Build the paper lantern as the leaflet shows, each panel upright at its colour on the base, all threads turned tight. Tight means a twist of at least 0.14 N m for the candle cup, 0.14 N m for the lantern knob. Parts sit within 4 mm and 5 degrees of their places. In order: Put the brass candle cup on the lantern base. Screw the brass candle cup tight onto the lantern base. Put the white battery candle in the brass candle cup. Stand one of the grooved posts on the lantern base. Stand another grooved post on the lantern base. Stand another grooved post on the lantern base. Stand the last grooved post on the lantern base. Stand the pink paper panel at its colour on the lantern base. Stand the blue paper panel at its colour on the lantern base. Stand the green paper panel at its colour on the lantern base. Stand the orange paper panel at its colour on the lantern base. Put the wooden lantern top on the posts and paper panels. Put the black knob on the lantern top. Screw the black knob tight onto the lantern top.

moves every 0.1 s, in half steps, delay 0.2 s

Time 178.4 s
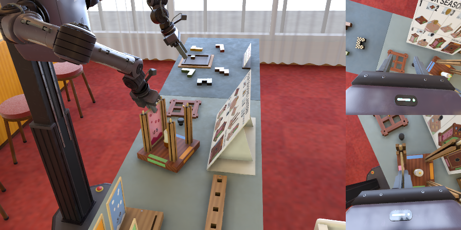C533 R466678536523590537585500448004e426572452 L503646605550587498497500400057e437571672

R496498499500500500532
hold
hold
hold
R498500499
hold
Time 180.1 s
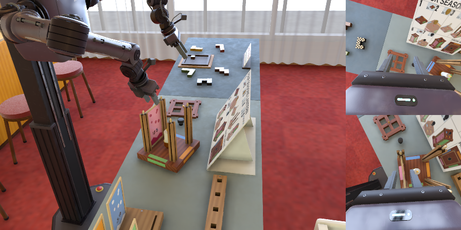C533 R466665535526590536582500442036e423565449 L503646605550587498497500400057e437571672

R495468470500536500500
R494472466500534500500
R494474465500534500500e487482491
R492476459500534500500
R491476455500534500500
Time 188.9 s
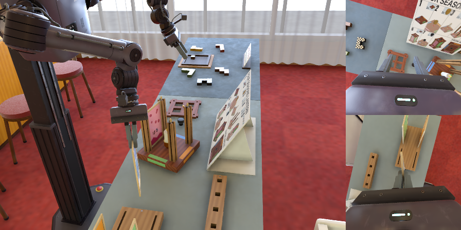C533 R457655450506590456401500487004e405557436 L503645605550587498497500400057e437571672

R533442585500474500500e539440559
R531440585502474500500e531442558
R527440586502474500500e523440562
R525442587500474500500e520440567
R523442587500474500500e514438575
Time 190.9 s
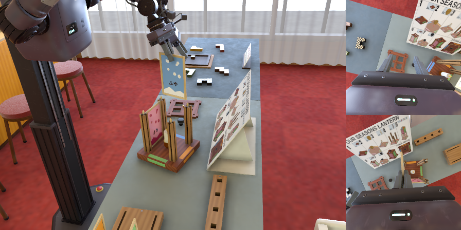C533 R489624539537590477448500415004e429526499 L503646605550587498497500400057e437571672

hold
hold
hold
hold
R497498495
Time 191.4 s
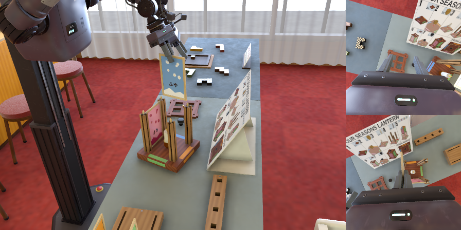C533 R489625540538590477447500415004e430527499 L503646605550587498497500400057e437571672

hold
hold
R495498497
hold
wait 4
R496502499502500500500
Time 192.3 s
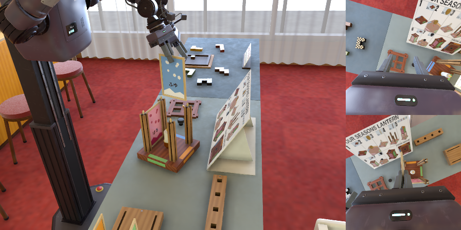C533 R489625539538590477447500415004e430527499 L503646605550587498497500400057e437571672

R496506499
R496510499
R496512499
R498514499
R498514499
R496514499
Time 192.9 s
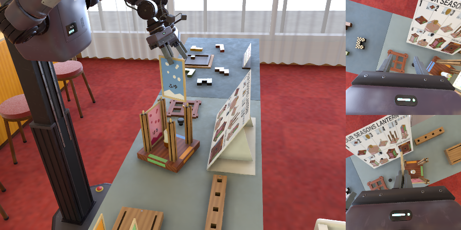C533 R488627539538590477447500415004e430528499 L503646605550587498497500400057e437571672

R495514497
R495514497
R498514499
R498508499
hold
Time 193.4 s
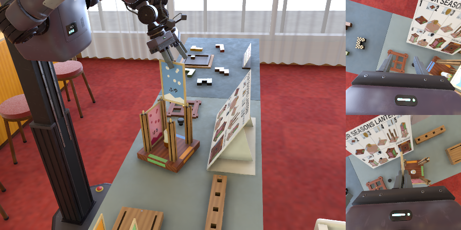C533 R488631539538590477447500415004e432530499 L503646605550587498497500400057e437571672

hold
R496510499
R496526499
R498548499
R498568499
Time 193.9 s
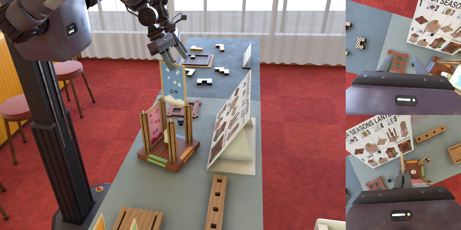C533 R488634539538590477447500415004e433531500 L503646605550587498497500400057e437571672

R498580499e534576496
R498584499e537598483
R497586497e530600487
R497584497e520594491
R496582499e514586497
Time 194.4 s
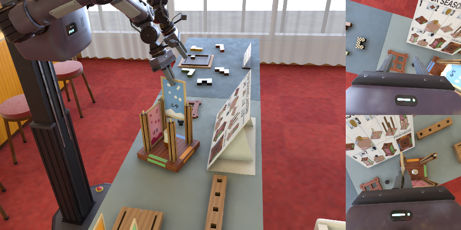C533 R489653539537590477447500415004e440547499 L503646605550587498497500400057e437571672

R496576499e508580498
R496560499e504560501
R496544499e500544502
R498526500e500534498
R498512499e499524496
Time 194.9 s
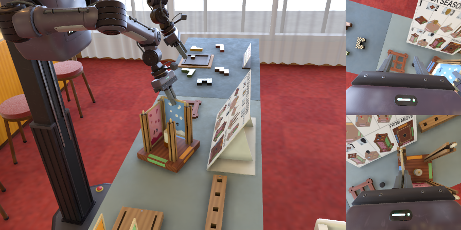C533 R488674539537590477447500415004e443569498 L503646605550587498497500400057e437571672

Re499514496
hold
hold
R498500499500500500532
hold
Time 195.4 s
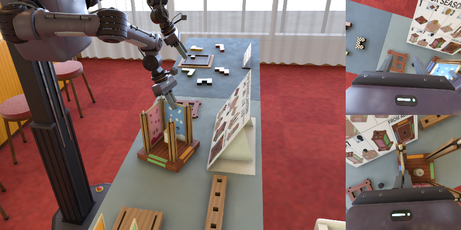C533 R488678539538590477447500415004e443574497 L503646605550587498497500400057e437571672

hold
hold
hold
hold
hold
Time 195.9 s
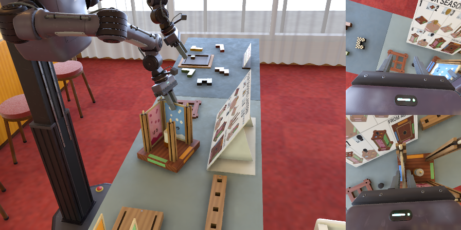C533 R488678539537590477447500415024e443574497 L503646605550587498497500400057e437571672

hold
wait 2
R498488499
R498476499
R498458499
R495444495
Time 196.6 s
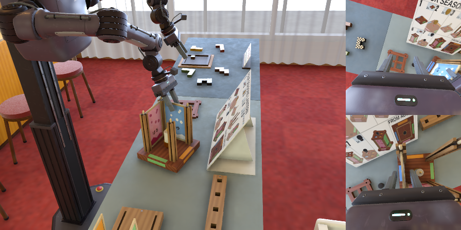C533 R488677539537590477447500415036e443574497 L503646605550587498497500400057e437571672

R493438481
R491440463500502500500
R485444440500508500500e489444453
R481450414500516500500e483436446
R478460400500524500500e478440444
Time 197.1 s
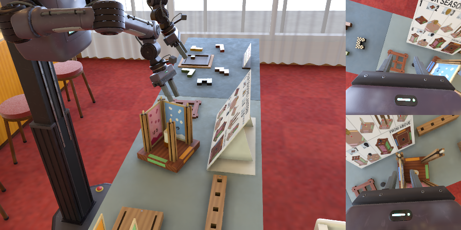C533 R488663536538590477447500415036e442565490 L503646605550587498497500400057e437571672

R477470395500528500500e477452448
R478478392500530500500e474470443
R478486390498530500500e472486437
R478492390498528500500e470496435
R478496390500526500500e467496438
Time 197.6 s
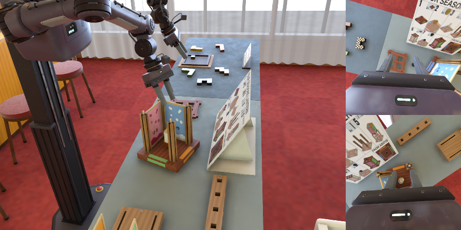C533 R483653509532590470430501429036e436551474 L503646605550587498497500400057e437571672

R477500388500524500500e463498439
R478500390500524500500e462500443
R478504390500524500500
R478506392498524500500
R478506392498524500500
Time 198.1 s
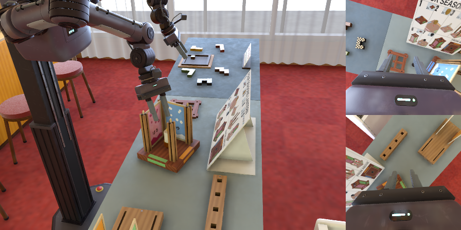C533 R477653479523590463415501448036e425549456 L503645605550587498497500400057e437571672

R478506392500524500500
R478508392500526498500
R478510390498526500500
R478508392498524500500
R477508395500524500500e464524470
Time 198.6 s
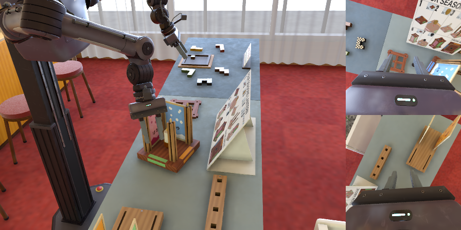C533 R472655450514590458405501469036e413552442 L503646605550587498497500400057e437571672

R477508395500526498500e467528473
R474510393500526498500e474526479
R474512393498528500500e485526487
R475514395498530500500e496532493
R476522401500530500500e499538496
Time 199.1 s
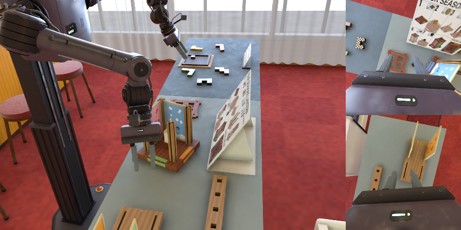C533 R466658420503590456400500493036e403558434 L503645605550587498497500400057e437571672

R476530407500528500500e506542501
R479540421498520499500e513544503
R483546438498512499500e516544506 Le505500497
R489538462
R493526479500502500500
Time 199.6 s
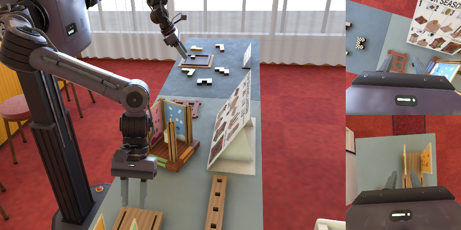C533 R460666393491589456402500519036e402567433 L503645604550587498497500400057e437571672

R497512495
R496502501
hold
hold
hold
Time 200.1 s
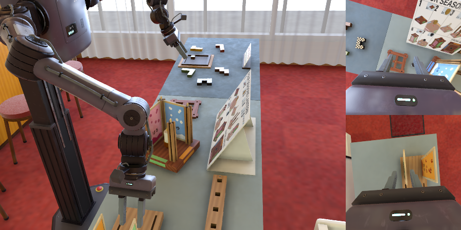C533 R459673387490589456402500522036e403572433 L503645604550587498497500400057e437571672

hold
R499498504
hold
R497498505
hold
hold
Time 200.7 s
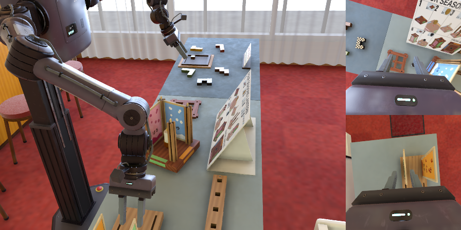C533 R459673388490589456402500522036e403572433 L503645604550587498497500400057e437571672

hold
R497508495
R495520489e508526506
R494532485
R491538481
R494536483500498498500
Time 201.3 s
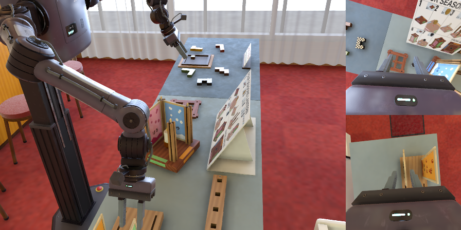C533 R459675387490589456402500522036e404575434 L503645604550587498497500400057e437571672

R494528485
R496520491
R497510497
R498504500
hold
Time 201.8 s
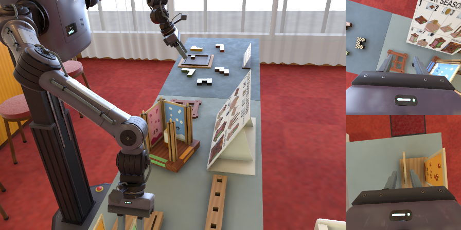C533 R458684382491589456402500521036e406581436 L503645604550587498497500400057e437571672

hold
R496496501500500500464
hold
hold
hold
hold
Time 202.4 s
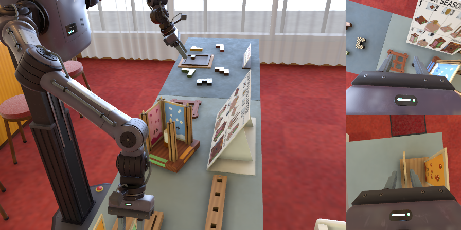C533 R457685382491589456402500521036e406581436 L503645604550587498497500400057e437571672

hold
hold
hold
hold
hold
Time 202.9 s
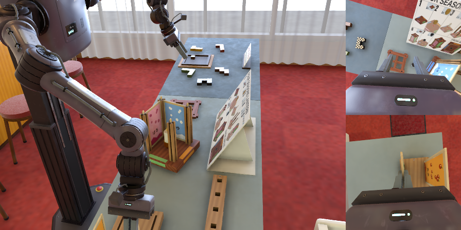C533 R457685382491589456402500521004e406581436 L503645604550587498497500400057e437571672

R497488503
R497476503
R498458500
R497440505
R500422518500494500500
R504412534498486500500
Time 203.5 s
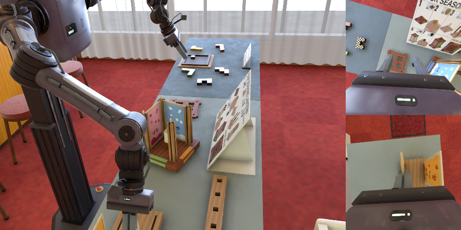C533 R457678382491589456402500521004e404578434 L503645604550587498497500400057e437571672

R509416555500476500500
R514426575500470500500
R517434588500468500500e478466493
R519440594500466502500
R517444597500468502500
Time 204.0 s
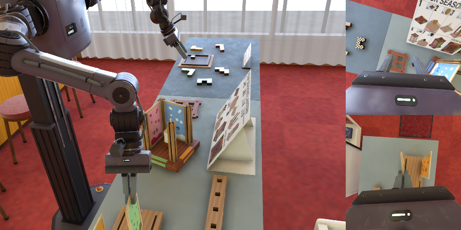C533 R461657395500589454400501501004e393567429 L502645604550587498497500400057e437571672

R515446597500470500500
R514446600500472500500e508470506
R514446600500472500500e515458511
R511446598500472502500e520450516
R509446599500472502500e524444521
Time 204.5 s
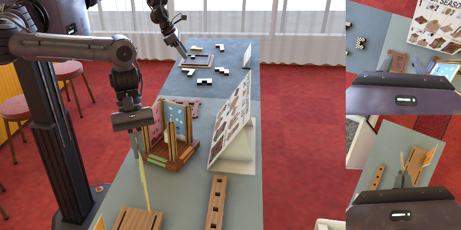C533 R465641422513589456404501472004e390559428 L503645604550587498497500400057e437571672

R507448599502472500500e525440527
R508448601502472500500e526440531
R506450601500472500500e527438537
R504452602500470500500e528440540
R504454604500470502500e527442543
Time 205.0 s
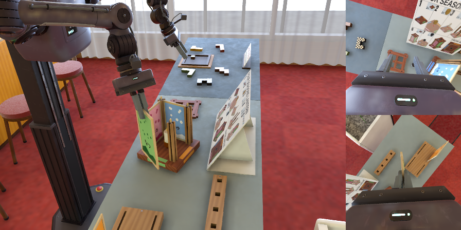C533 R468627449524589461415501447004e395544434 L503646605550587498497500400057e437571672

R504458604502470501500e526446547
R503466606502468500500e525458545
R502472611500468500500e529458553
R502484613500470500500e535456561
R504494610502474500500e542468562
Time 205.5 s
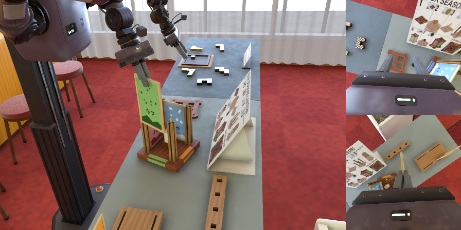C533 R470616478534589470434500425004e401529446 L503646605550587498497500400057e437571672

R503510606502482500500e553486565
R501524597
R499536572
R499538548
R499532523
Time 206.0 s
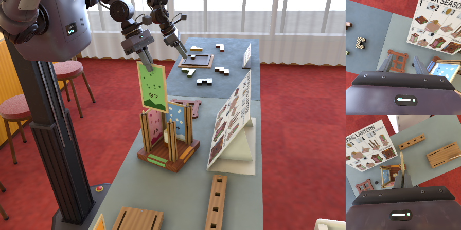C533 R471619507539589476447500415004e414522464 L503646605550587498497500400057e437571672

R497520505
R495508497
hold
hold
hold
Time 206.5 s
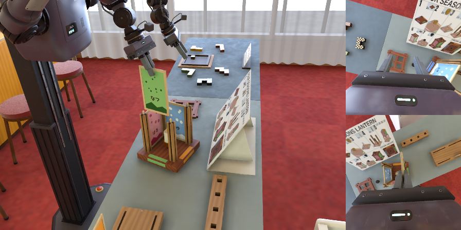C533 R472625512539589476447500415004e421525470 L503645604550587498497500400057e437571672

hold
R498500499
R497500497
R497500495
hold
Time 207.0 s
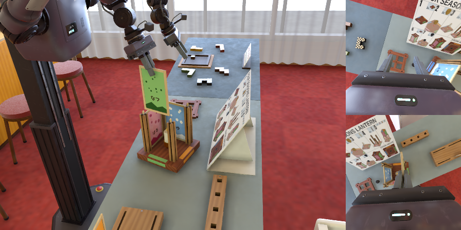C533 R472625512539589476447500415004e421525470 L503646605550587498497500400057e437571672

hold
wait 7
R495498497
hold
hold
hold
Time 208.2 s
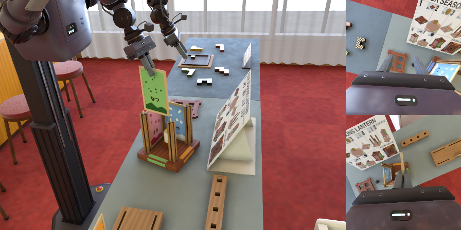C533 R471625511539589476447500415004e420525470 L503646605550587498497500400057e437571672

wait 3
R498502499500498500500
R498506499
R496510499
R496512499
R496514499
R498516499
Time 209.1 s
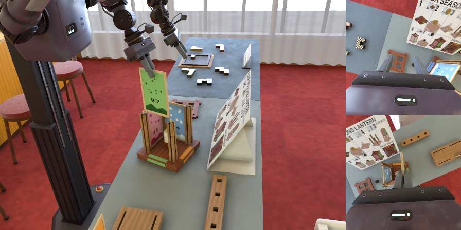C533 R471627512539589477448500415004e421525470 L503646605550587498497500400057e437571672

R498516499
R498514499
R496514499500500500500
R496514499
hold
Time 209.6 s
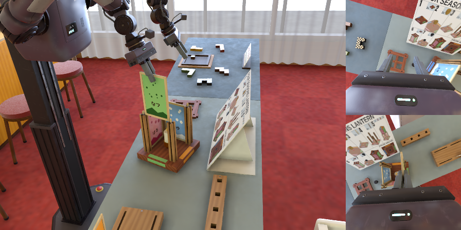C533 R472631512539589476448500415004e423528470 L503646605550587498497500400057e437571672

hold
hold
R496510499e506502509
R496526499
R497550497
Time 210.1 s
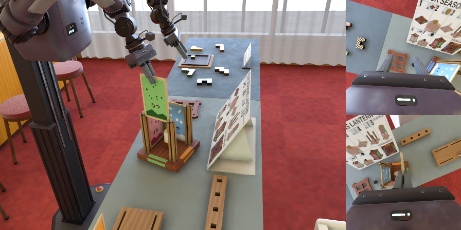C533 R472633512539589476448500415004e424529471 L503646605550587498497500400057e437571672

R498570499
R500580498
R498584499500500500500
R496584499e532556523
R496584499e528566512
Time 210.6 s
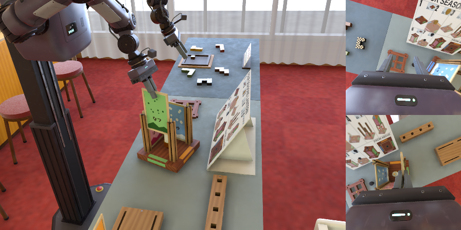C533 R472650512538589476448500415004e431537474 L503646605550587498497500400057e437570672

R496582499e523586492
R495578497e516596480
R497562497e508580482
R497544497e503562485
R498524499e502536493
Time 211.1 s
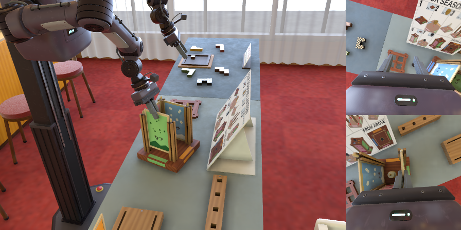C533 R471673512538589476448499415004e438558475 L503645605550587498497500400057e437571672

R496512501e500516498
hold
R498500499
hold
hold
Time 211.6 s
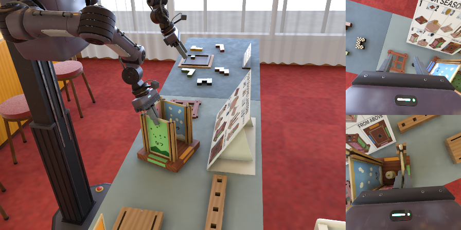C533 R471678512538589476448500415004e438566473 L503645605550587498497500400057e437570672

R498500499500500500532
R498500499
hold
hold
hold
hold
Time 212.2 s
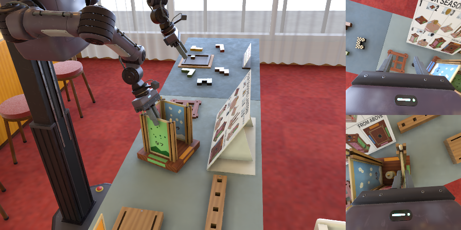C533 R471678511538589476448500415017e438566473 L503646605550587498497500400057e437570672

hold
hold
R498488499
R498476499
R498458499
R497442495
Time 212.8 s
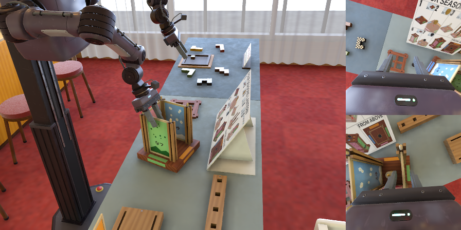C533 R471677512538589476448500415036e438566472 L503646605550587498497500400057e437570672

R492434477500502500500
R485436456500504500500
R479442431500516500500
R474448410500528500500e455460443
R471458396500534500500e449468440
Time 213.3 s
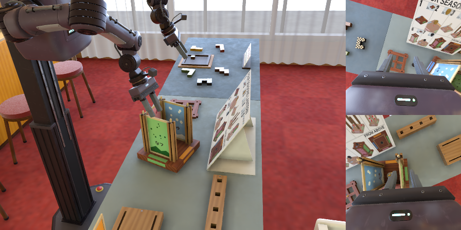C533 R470663507538589476447500415036e433556465 L503646605550587498497500400057e437570672

R467470391500536500500e444480437
R463482390500536500500
R464492392500536500500
R461502390498536500500
R461506390498534500500e439508453
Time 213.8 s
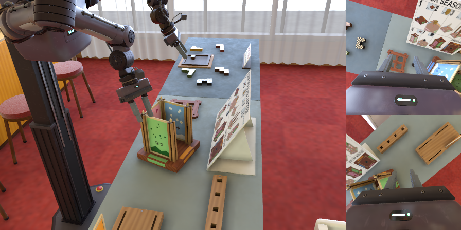C533 R463653479529589466424500435036e418549448 L503645605550587498497500400057e437570672

R460510392500532500500e433510454
R458512393500532500500e432514459
R458514393498532500500
R458516395498532499500e434538465
R458516395500532498500e433540469
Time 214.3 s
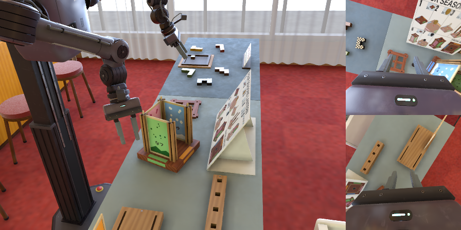C533 R452655450516589459407500463036e399552434 L503646605550587498497500400057e437571672

R456516395500532500500e432538475
R458516395500532500500e444538483
R459518397498532500500e454536488
R459522399498534500500e472526494
R462528402500534500500e489520497
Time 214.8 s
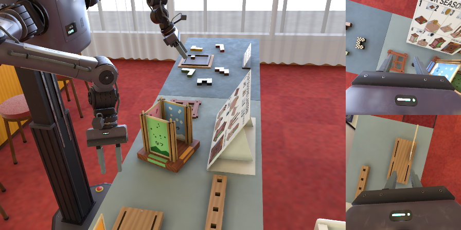C533 R441660421503589455400500493036e380562426 L503645604550587498497500400057e437571672

R470536417500526498500e499520496
R476540436498518499500e506520499
R486534460498510500500e511522502
R493524481
R497512495500500498500
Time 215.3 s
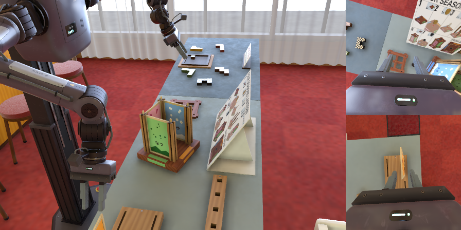C533 R432669396491589456402500520036e375568425 L503645604550587498497500400057e437571672

hold
hold
hold
hold
hold
